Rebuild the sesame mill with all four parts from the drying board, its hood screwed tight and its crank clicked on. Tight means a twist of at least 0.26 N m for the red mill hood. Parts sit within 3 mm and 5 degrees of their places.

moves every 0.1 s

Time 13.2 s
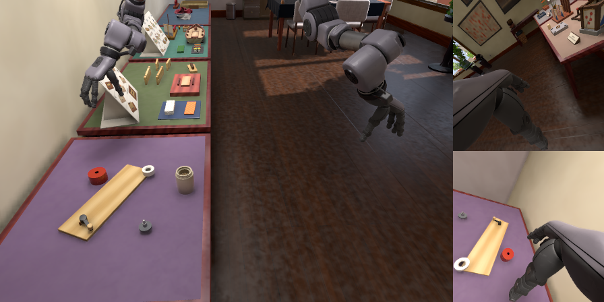C535 R395606480501600495442496419096t515488623i526605624m505606625r484606622l460602603e397560585 L605606420501600497405500468096t515512623i526395624m505394625r484394622l460398603e574550496

hold
Rm500498500
Rm500481499r501490501l500498501
Rm500456485r504458494l505476507
Rm500444462r505437467l511447495
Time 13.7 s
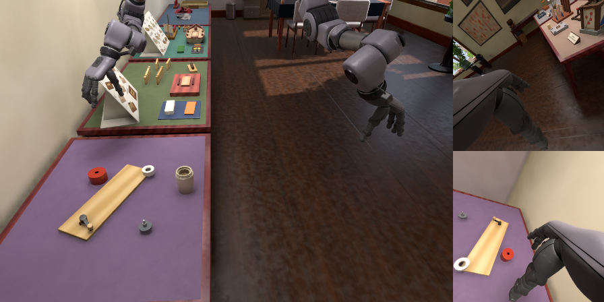C535 R395606480501600495442496419086t515488623i526605624m505574618r486579621l463588609e397560585 L605606420501600497405500468096t515512623i526395624m505394625r484394622l460398603e574550496

Ri500499500m500457456r504448447l512439467
Rm500481468r501476456l507460453
Rr500495478l502488465
Ri500501500m500499494r500499493l499501484
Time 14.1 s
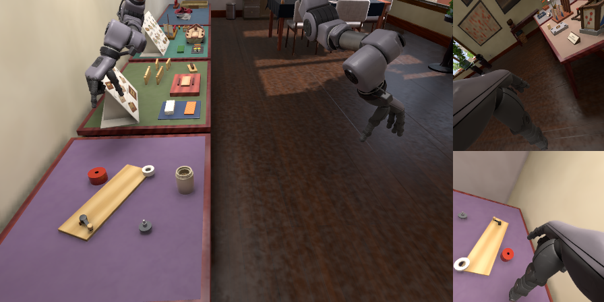C535 R395606480501600495442496419071t515488623i526604625m505544579r489540571l473537565e397560585 L605606420501600497405500468096t515512623i526395624m505394625r484394622l460398603e574550496

Rm500500495r500500495l500501494
Rr500501496l500500496
Lr501511501l500502501
Lr504542494l505524507
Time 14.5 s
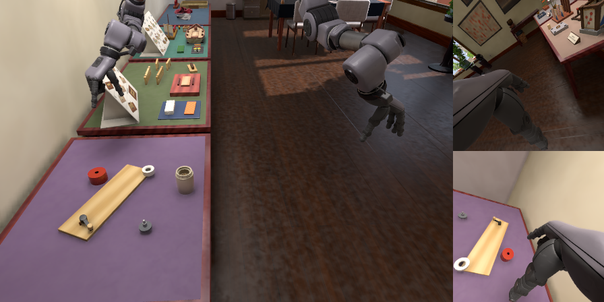C535 R395606480501600495442496419072t515488623i526605625m505544574r489540566l473537560e397560585 L605606420501600497405500468096t515512623i526395624m505394625r484400622l461400604e574550496

Lr505563467l511553495
Lr504552447l512561467
Lr501524456l507540453
Lr500505478l502512465
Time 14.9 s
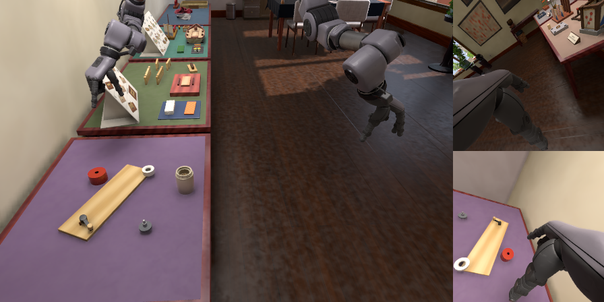C535 R395606480501600495442496419072t515488623i526605625m505544574r489540566l473537560e397560585 L605606420501600497405500468096t515512623i526395624m505394625r489460572l473464570e574550496

Lr500501493l499499484
Lr500500495l500499494
Ll500500496 B502496502
B506487508
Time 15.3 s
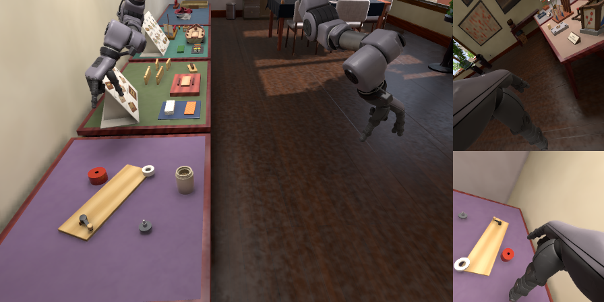C535 R395606480501600495442496418072t515488623i526605625m505544574r489540566l473537560e396560584 L605605420501600497406500467096t515512623i526395624m505394625r489460567l473463560e574550496

B512474516
B518461523
B522452529
B526446533
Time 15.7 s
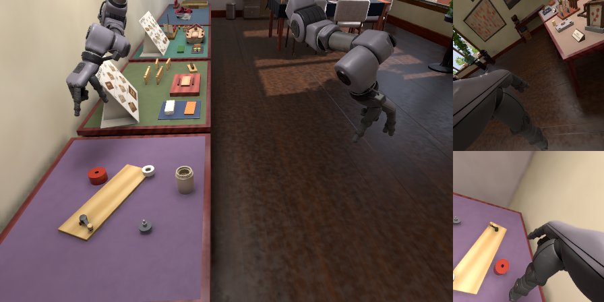C535 R384606464501600495448496415072t515488623i526605625m505544574r489540566l473537560e381560571 L599606420501600497408500461096t515512623i526395624m505394625r489460566l473463560e564550493

B527443534
B527444534
B524448532
B521455528
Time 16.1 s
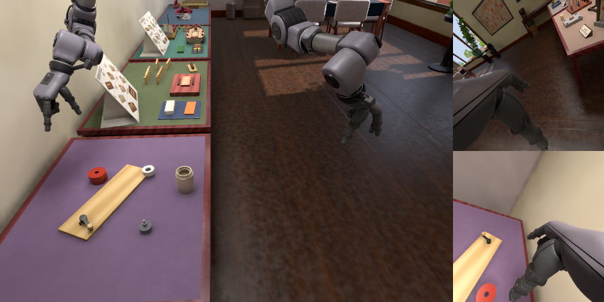C535 R372606442502600495457496410072t515488623i526605625m505544574r489540566l473537560e359560547 L590606418501600497412500452096t515512623i526395624m505394625r489460566l473463560e548550488

B516466521
B510479513
hold
hold
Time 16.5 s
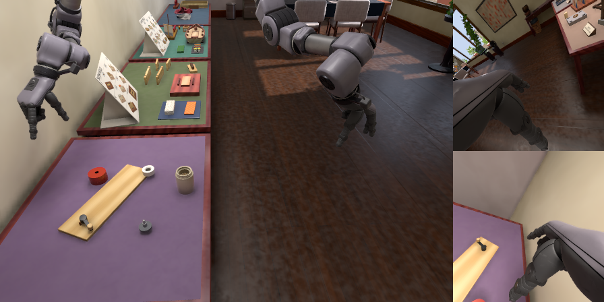C535 R368606434502600495460496409071t515488623i526605625m505544574r489540566l473537560e349560536 L587606417501600497414500449096t515512623i526395624m505394625r489460566l473463560e541550485

hold
hold
hold
hold
R500501500 L500501500
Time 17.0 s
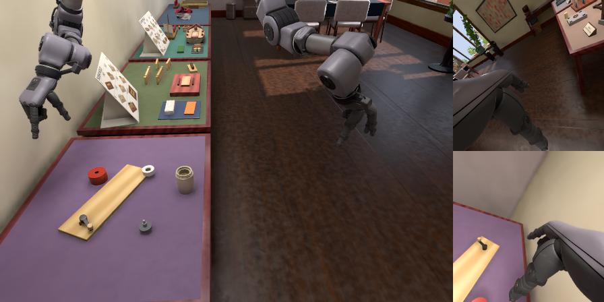C535 R369606434502600495460496409072t515488623i526605625m505544574r489540566l473537560e350560537 L587606418501600497414500449096t515512623i526395624m505394625r489460566l473463560e541550485

R500506500e500506500 L500506500e500506500
R500514500e500514500 L500514500e500514500
R500520500e500520500 L500520500e500521500
R500520500e499521500 L500521500e500522500
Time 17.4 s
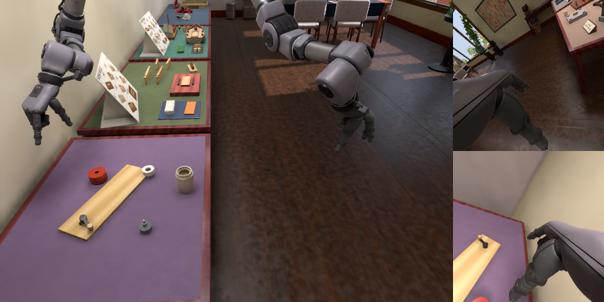C535 R369611434502600495460496409072t515488623i526605625m505544574r489540566l473537560e350565537 L587611418501600497414500449096t515512623i526395624m505394625r489460566l473463560e541554485

R500517500e499518500 L500517500e500519500
R500509500e499510500 L500509500e500511500
R500503500
hold
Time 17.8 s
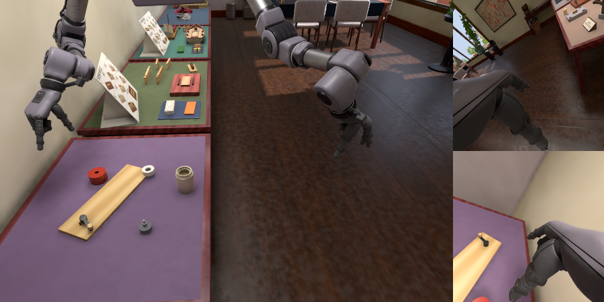C535 R369615434502600495460496409072t515488623i526605625m505544574r489540566l473537560e349569537 L587615417502600497414500449096t515512623i526395624m505394625r489460566l473463560e541560485

hold
hold
R504504501498495501500t500501500i500499500 L492508499496503498500t500499500i500501500m500501500
R509508503496490502500t500504501i500496501 L483516499492507496500t500496501i500504501m500504500
R514514509495484504500t500507501i499493501 L469526502487512494500t500496501i500505501m500505500
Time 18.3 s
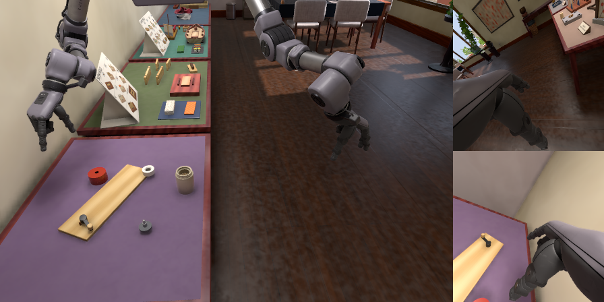C535 R370617434501600492466493406069t515489623i526603625m505544574r489540566l473537560e352570539 L584618417504600492412500453096t515511623i526396625m505395625r489460566l473463560e539564489

R518518512493479506500t500510501i499490501 L460530503483516492500t500494501i499506501m500505500
R520522516491475507500t500511500i499489500 L453532506479518492500t500497501i500502500m500501500
R520524519489474506500t500511500i499489500 L452530508478519493500t500489502i500504501m500504501r500500499l500500499
R519523516488475506500t500502500i500499500 L453527510477519493500t500499500i500500499m500501500l500499500
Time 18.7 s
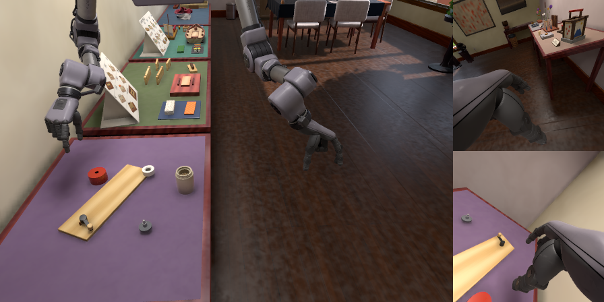C535 R378625440496598480499480402050t515502624i524590626m505544574r489540566l473537560e360569551 L566630418509593464403500476089t515505625i525401626m505399625r489460566l473463559e525581511

R517521513487475505500t500515500i499487500m500500498r500500498l500500499 L454526511477520493500t500496500i500502500m500503500
R516518510487475504500t500503500i500499500m500499500r500500499l500501500 L454525513477521494500t500490501i500506501m500506500r500500498l500500498
R515516509487475504500t500504500i500497500m500500501r500499500e491494502 L454525513478521495500t500502499i500499500m500501500r500500501l500501500
R518514508489474503500i500502500m500500501r500500501 L455524514479521496500r500500501
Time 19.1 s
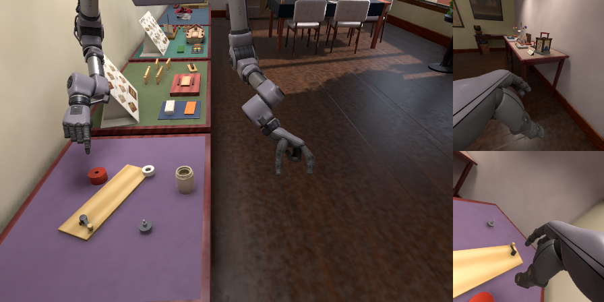C535 R384632444498593464530466411039t515510624i524584626m505543574r489540565l473538559e361567555 L550639421503579438400505501077t515497626i525405626m505404626r489460565l473462558e513588534

R520514511491472503500t500499500 L453523515480523497500l500500501
R521514512494472503500l500499500 L454521515482525499500
R522514512496472503500 L457519514484526500500
R519513511498476503500 L463515512488523502500
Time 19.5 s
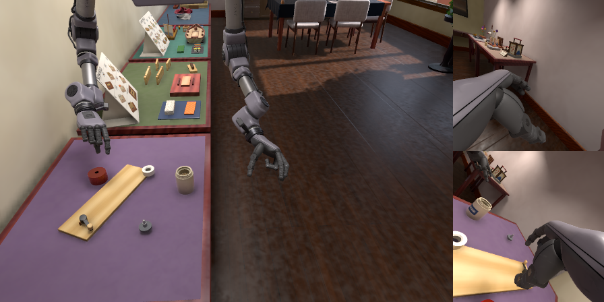C535 R395638448511588454567459438041t515508624i524585626m505543574r489540566l473538560e357567551 L527647427479557421407514535087t515504624i525402625m505402626r489460566l473462559e506588547

R515511510499481503500 L470511509492519503500
R514510508499483504500 L476509507494517502500
R515510507499483505500 L476509506494518503500
R517512507500481506500 L471510507496521504500
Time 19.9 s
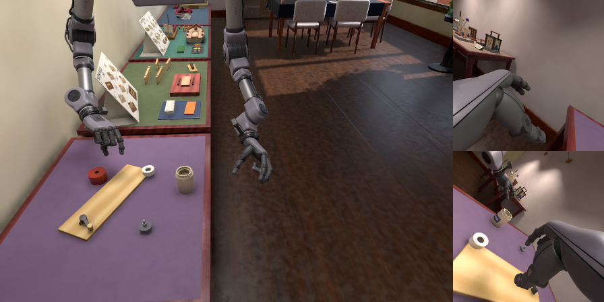C535 R401643452517588456583463458041t515508624i524585626m505543574r489540566l473537560e356569547 L515651431457548424419516556087t515504624i525402625m505402626r489460566l473462559e507588548

R520513507499479508500 L468512508497524505500
R523514507498477510500 L465513509499526505500
R528516507498475510500 L464515510500528505500
R530516507498474511500 L460516510502530505500
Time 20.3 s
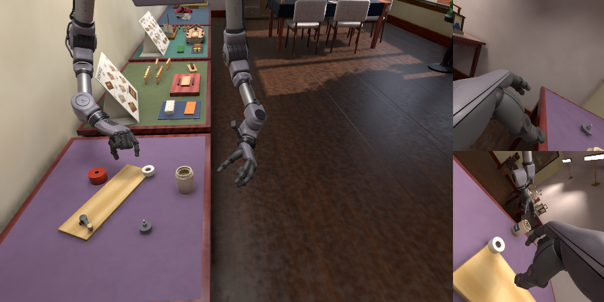C535 R411649456519589459596475488041t515508624i524585626m505543574r489540566l473537560e359573541 L499656436429542444443513582087t515504624i525402625m505402626r489460566l473462559e508588543

R529515507499474511500 L461515508504530505500
R526514508500475510500 L464513508505528505500
R522513508501478508500 L467511507506525504500
R514510507501484506500 L475507506505519503500
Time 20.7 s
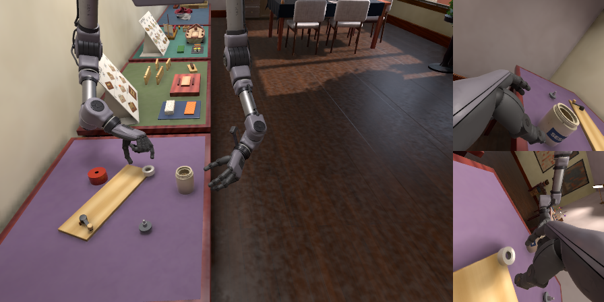C535 R422655460519592464597489522041t515508624i524585626m505543574r489540566l473537560e366579534 L482661441410539479479504598087t515504624i525402625m505402626r489460566l473462559e508588530

R509507505501489504500 L484504504504513502500
R505504503501494502500 L492502503502508501500
R503501501501497501500 L496501501501504500500
hold
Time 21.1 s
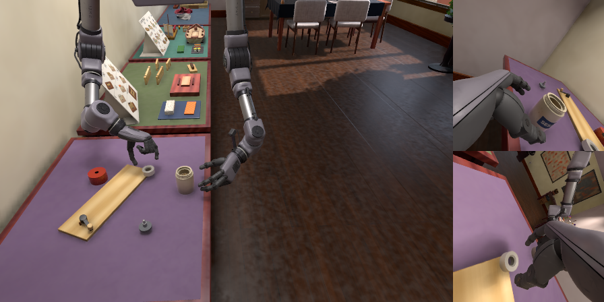C535 R425657461519593467594492532041t515508624i524585626m505543574r489540566l473537560e368581532 L478662443408537492491500600087t515504624i525402625m505402626r489460566l473462559e508587524

hold
hold
hold
R501509499t500502500i500498500 L493503499
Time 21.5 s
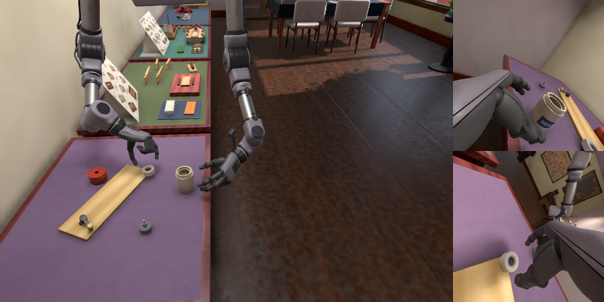C535 R425657461518593468594493532041t515508624i524585626m505543574r489540566l473537560e368581532 L477662443408538493492500600087t515504624i525402625m505402626r489460566l473462559e508587524

R502518498t500503500i500496500 L485505497t500497500i500502500m500501500
R502522498 L477506496499501500500t500493500i500505500m500505500
R501520499t500503500i500496500 L475507496
R501516500t500503500i500496500 L475506497t500494500i500505500m500505500
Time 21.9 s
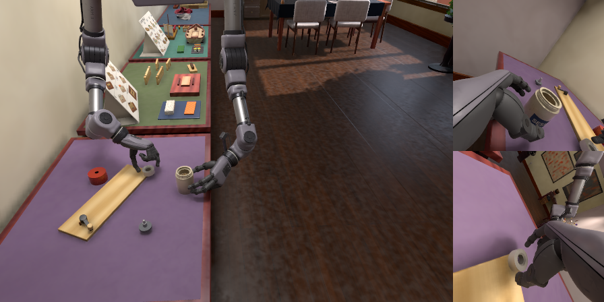C535 R425666461519593468594492532035t515511624i524580626m505543574r489540566l473537560e372583529 L468665441407537493493501600076t515498624i525407625m505406626r489460566l473462559e505586519

R500510500t500503500i500495500 L482503498t500494500i500505500m500505500
Rt500503500i500495500 L489502499t500494500i500505500m500505500
Rt500503500i500494500 L493501500t500494500i500505500m500505500
R500500500t500504500i500494500 L496500500t500495500i500505500m500505500
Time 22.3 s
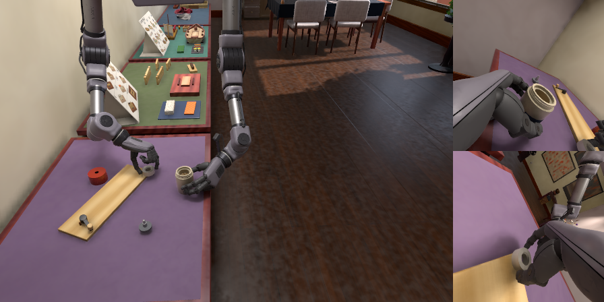C535 R425668461519593468594492532030t515514624i523575626m505543574r489540566l473537560e373583528 L464666441408537493493501600065t515492624i524412625m505412626r489460566l473462559e502586517

Rt500504500i500493500 Lt500495500i500505500m500505500
Rt500504500i500493500 Lt500495500i500505500m500505500
Rt500502500i500496499 Lt500501500i500505500m500505500
Rt500508499i499492498m500500498r500500498l500501499 Lt500497500i500501500m500501499
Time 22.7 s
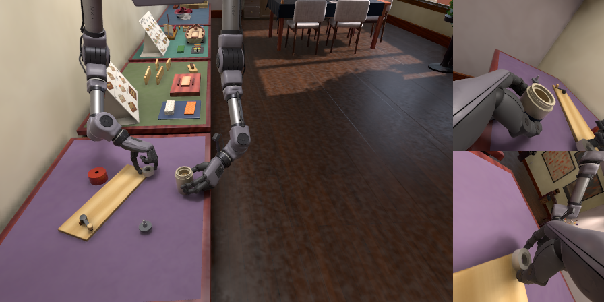C535 R425668461518593468594492532026t515516625i523570626m505543574r489540566l473537560e373583528 L463666441408537493493501600059t515491624i524417625m505417626r489460566l473462559e502586517

Rt501514498i499487496m500500497r500500497l500500497 Lt500490500i500503500m500503499r500500498l500500499
Rt502516497i499486496m500500497 Lt501483499i500504500m500504499r500500497l500500497
Rt502517497i499485496m500500497r500500497l500500497 Li500506500m500506500
R500498500m500500497r500500497l500500498 Lt501485498i499508499m500508499r500500497
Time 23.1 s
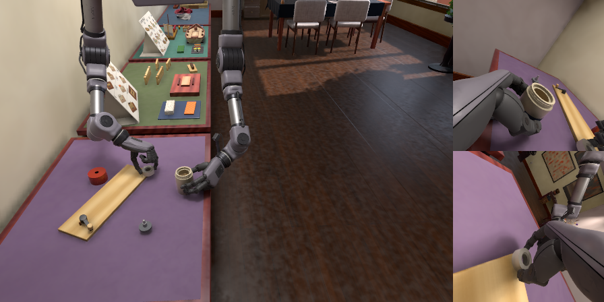C535 R425668461518593468594492532024t514517624i522569626m505544570r489540562l473538556e373583528 L463666441408537493493501600056t515488624i524416626m505416625r489460563l473462557e502586517

R500489500i499485496m500500497l500500498 Lr500500497l500500498
R503479498500499500500m500500497r500500497l500500498 Ll500500498
R513470493500497500500 Lr500500497l500500498
R525465486500495500500t504516498m500500497r500501497l500501498 Ll500499498
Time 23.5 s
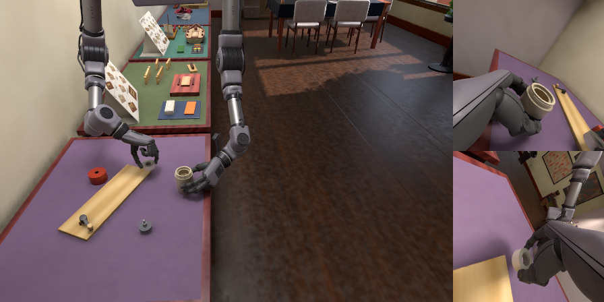C535 R427660460519593468594493534024t514517624i522569626m505544567r489540559l473538554e372583530 L463666441408537493493501600056t515488624i524417625m505416625r489460560l473462555e502586517

R536466480500494500500 Lr500499497l500499498
R543471477500493500500m500500497r500501498l500501498
R546476476500493500500 Lr500499498l500499498
R547478475500493499500
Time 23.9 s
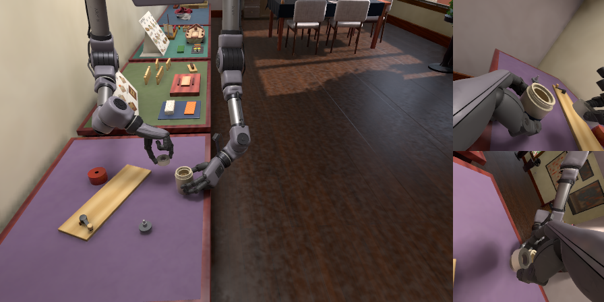C535 R444648451521593469590493543024t515517625i522569626m505544564r488541557l473539552e383586522 L463666441408537493493501600056t515488624i524417625m505416625r488459557l473461552e502586517

R545485476500494500500t502516497m500501499r500501499l500501499
R541493479500495500500 Lr500499499l500499499
R530500485
R519505490
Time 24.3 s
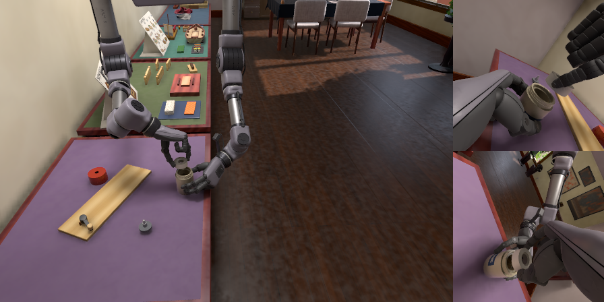C535 R462644442524593471587493549025t514517624i522569626m505545563r488542556l472540551e398588512 L463666441408538493493501600056t515488624i524417625m505416625r488458556l472460551e502586517

R507506496
R502504499
R500502500
R500501500
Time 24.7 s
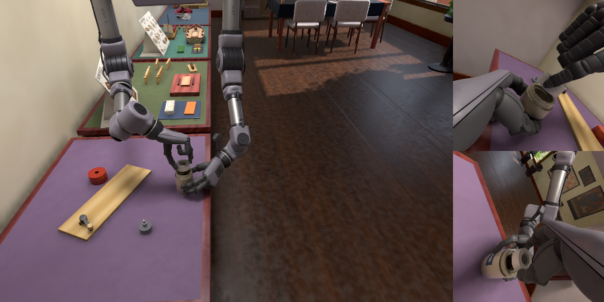C535 R463646441524593471587493549025t514517624i522569626m505545563r488542556l472540551e400588510 L463666441408537493493501600056t515488624i524417625m505416625r488458556l472460551e502586517

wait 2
R499501500
R499502499501499500500
R500504499
R500504499
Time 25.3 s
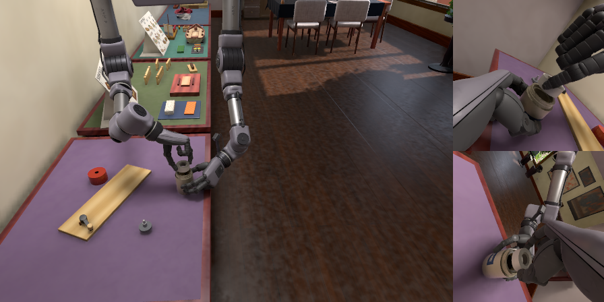C535 R463647441524593472587493549025t514517624i522569626m505545563r488542556l472540551e400588509 L463666441408537493493501600056t515488624i524417625m505416625r488458556l472460551e502586517

R500505501
R500505501
R500505500
R500504500t504516497r500501500l500501500
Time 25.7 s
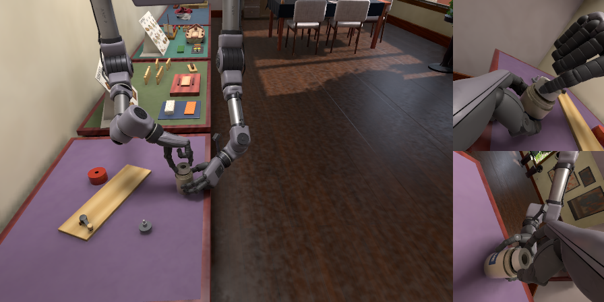C535 R463649441524593472587493549025t514517624i522569626m505545563r488542556l472540551e400588509 L463666441408537493493501600056t515488624i524417625m505416625r488458556l472460551e502586517

R500505500
R500505500
R500505500
R500505500
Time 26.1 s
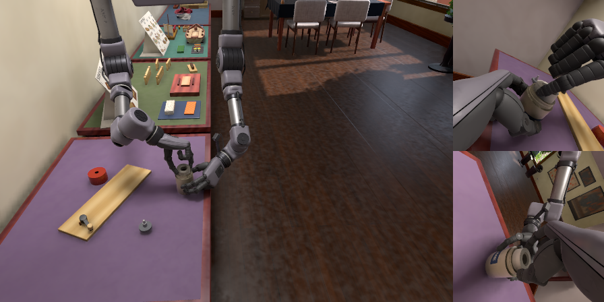C535 R463651441524593472587493549025t515517624i522569626m505545563r488543556l472540551e400588508 L463666441408537493493501600056t515488624i524417625m505416625r488458556l472460551e502586517

R500505501
R500500500
hold
R500500501
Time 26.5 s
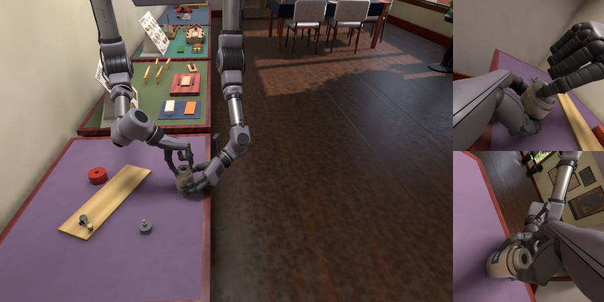C535 R463651441524593472587493549025t515517624i522570626m505545563r488543556l472540551e400588508 L463666441408537493493501600056t515488624i524417625m505416625r488458556l472460551e502586517

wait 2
R500500500
Rt502513498i499488497
Rt501505499i500495499
Rt500499500i500501500
hold
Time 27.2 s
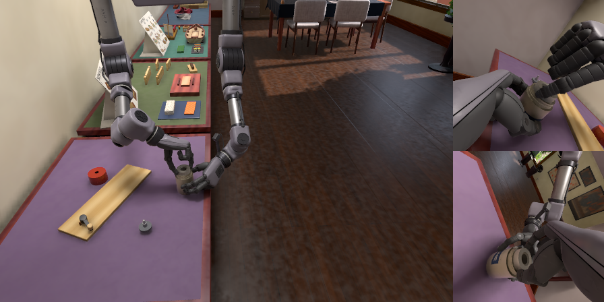C535 R463651441524593472587493549027t515516624i523571626m505545563r488543556l472540551e400588508 L463666441408537493493501600056t515488624i524417625m505416625r488458556l472460551e502586517

Rt500499500i500501500
hold
Rt500497500i500502500
Rt501494500i501508500m500499503r500499502l500499502
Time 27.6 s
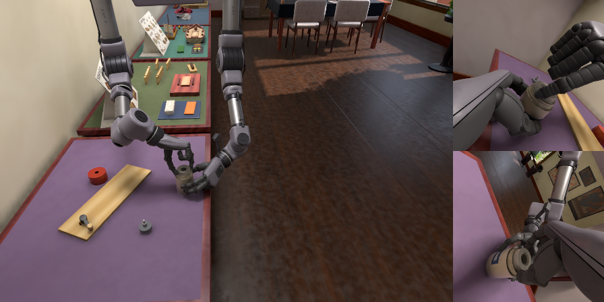C535 R463651441524593472587493549029t515514624i523573626m505545563r488543556l472540551e400588508 L463666441408537493493501600056t515488624i524417625m505416625r488458556l472460551e502586517

Rt501493500i501509500m500500506r500499505l500499504
Rt500496500i500506500m500498507r500499505l500499504
R500499500t500501500i500501500m500500506r500499505l500499505
R500491499500501500500t499499500i500503500m500500505r500499505
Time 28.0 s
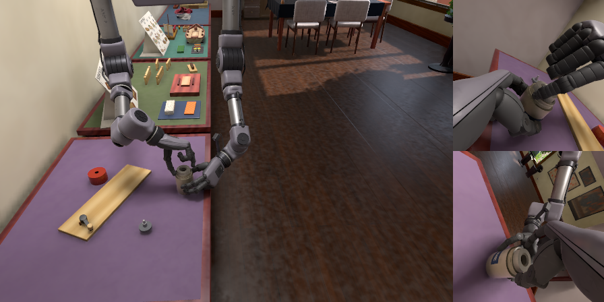C535 R463651441524593472587493549036t515510624i523580626m505543571r488542562l473539556e400588508 L463666441408537493493501600056t515488624i524417625m505416625r488458556l472460551e502586517

R498483497500502500500t499500500r500498504l500499503
R490481483499504499500t499500500m500500502r500499503l500499502
R481486467499507499500t500501500m500500501
R475493454498510499500
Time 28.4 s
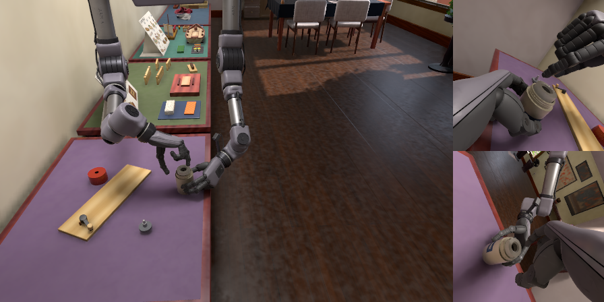C535 R459645434523592470589492544038t514510624i524583626m505544574r489540566l473538559e397588506 L463666441408537493493501600056t515488624i524417625m505416625r488458556l472460551e502586517

R474498451498512499500
R473502452498512499500
R472504451498512499500
R473505452498512499500
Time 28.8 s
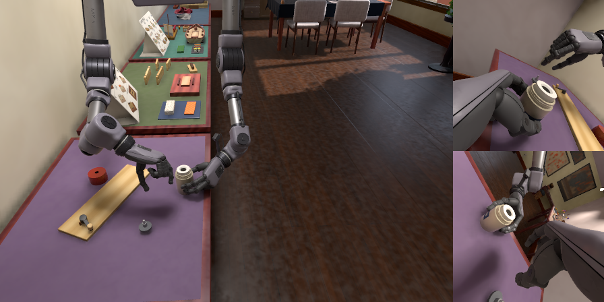C535 R446645411518591464596491527038t515510624i524583626m505544574r489540566l473538559e389586493 L463666441408537493493501600056t515488624i524417625m505416625r488458556l472460551e502586517

R474508453497512499500
R478518461497511500500
R485528473498509500500
R493528487499506500500
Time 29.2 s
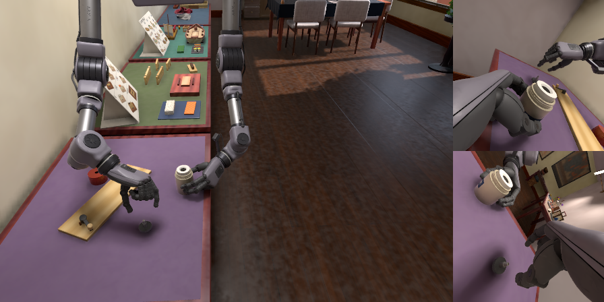C535 R438653396514590459599491513038t515510624i524583626m505544574r489540566l473538559e388583481 L463666441408538493493501600056t515488624i524417625m505416625r488458556l472460551e502586517

R498522496499503500500
R500513500
R501507501
R501503500
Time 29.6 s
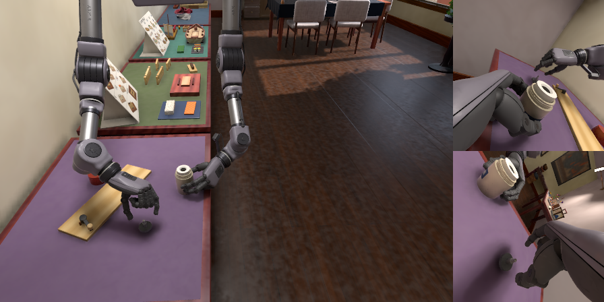C535 R437658396513590458599491512038t515510624i524583626m505544574r489540566l473538559e390582479 L463666441408537493493501600056t515488624i524417625m505416625r488458556l472460551e502586517

hold
hold
R500510501i500499500
R500521501t501504500i500495500
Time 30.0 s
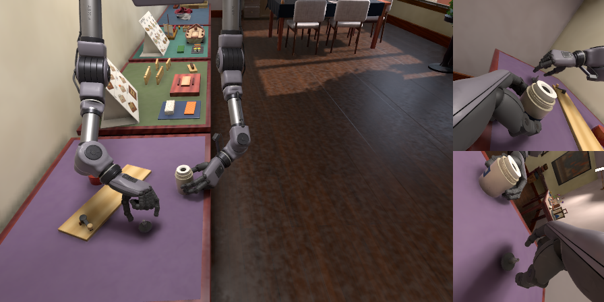C535 R437660396513590458599491512038t515510624i524583626m505544574r489540566l473538559e391582478 L463666441408537493493501600056t515488624i524417625m505416625r488458556l472460551e502586517

R500525500
R500524499t500504500i499495500
R500517500t500503500i500495500
R500511500t500503500i500494500
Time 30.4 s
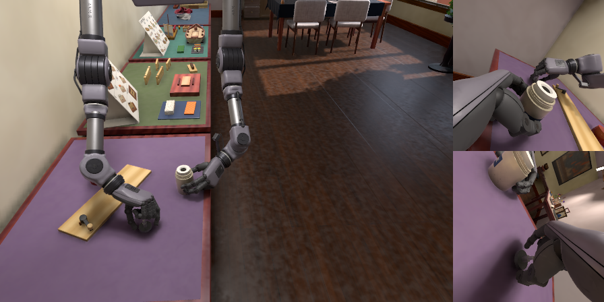C535 R437670396513590458599491512030t515515624i523576626m505544574r489540566l473538559e395578470 L463666441408538493493501600056t515488624i524417625m505416625r488458556l472460551e502586517

R500505501t500503500i499494500
R500502500t500504500i500494500
Rt500504500i500494500
Rt500504500i500494500
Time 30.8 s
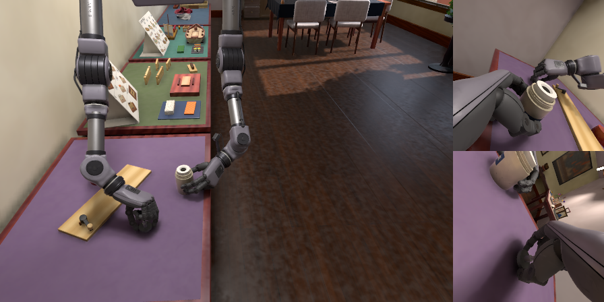C535 R437671396513590458599491512023t515518624i522569626m505544574r489540566l473538559e396578469 L463666441408537493493501600056t515488624i524417625m505416625r488458556l472460551e502586517

Rt500504500
Rt500505499i499494498
Rt501510498i499490496m500500497r500500497l500500498
Rt502515497i499485495
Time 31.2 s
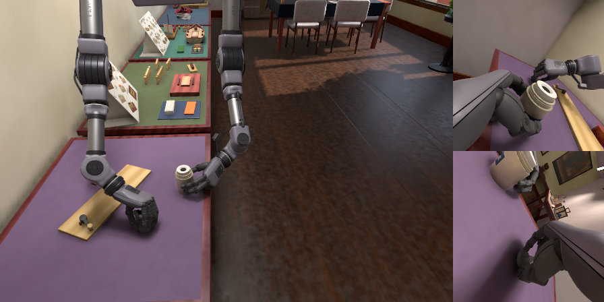C535 R437671396513590458599491512021t515519624i522567625m505544572r489540564l473538558e396578469 L463666441408537493493501600056t515488624i524417625m505416625r488458556l472460551e502586517

R500498500i499487496m500500497r500500497l500500497
R500490500499499500500t502515497i499487496m500500497r500500497
R501479502499498500500m500500497l500500498
R506470512500495500500m500500497r500500497l500500498
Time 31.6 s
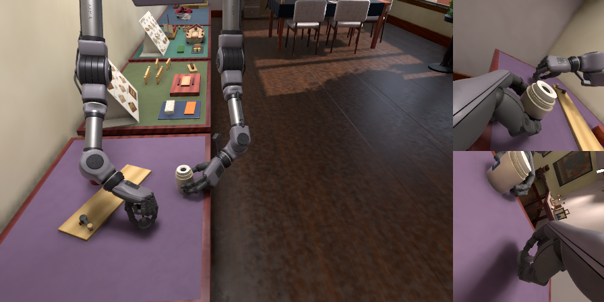C535 R438665397514590458599491514020t514520624i522567625m505544569r489540561l473538555e394580473 L463666441408537493493501600056t515488624i524417625m505416625r488458556l472460551e502586517

R512464524500493500500
R518466535499490499500m500500497r500501497l500501498
R521470542499489499500 Lt502484498i500507500r500499500
R523473543500488499500m500500497r500501498l500501498
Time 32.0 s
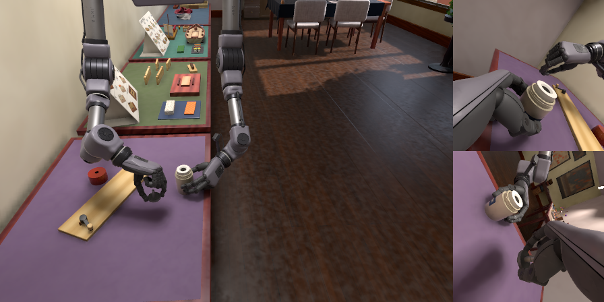C535 R445651412519589459596492527020t514520624i522567625m505544565r488541558l473539553e389586490 L463666441408537493493500600056t515488624i524417625m505416625r488457556l472460551e502586517

R524473543500488499500
R525475544499488499500m500501498r500501498l500501498
R525480545499488500500
R524488544500490500500
